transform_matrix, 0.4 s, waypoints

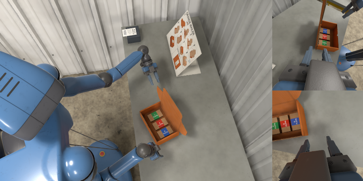R 443 -201 918, 41 0 -91, 0 -100 0, 60. L 642 200 997, -2 -76 -65, -100 0 3, 36. Base. Camera 244 -510 2404, 16 45 -88, 89 -45 -6
right matrix: 0.913 0.003 0.408 0.443 0.003 -1.000 0.000 -0.201 0.408 0.001 -0.913 0.918; gripper: 0.060
left matrix: 0.018 -1.000 -0.019 0.642 -0.646 0.003 -0.764 0.200 0.763 0.026 -0.645 0.997; gripper: 0.036
base: 0.000 0.000 0.000

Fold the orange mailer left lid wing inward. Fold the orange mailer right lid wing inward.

right matrix: 0.905 0.073 0.419 0.454 0.061 -0.997 0.041 -0.201 0.421 -0.011 -0.907 0.920
left matrix: 0.021 -1.000 -0.021 0.645 -0.644 0.003 -0.765 0.202 0.764 0.029 -0.644 0.994
base: 0.000 0.000 0.001
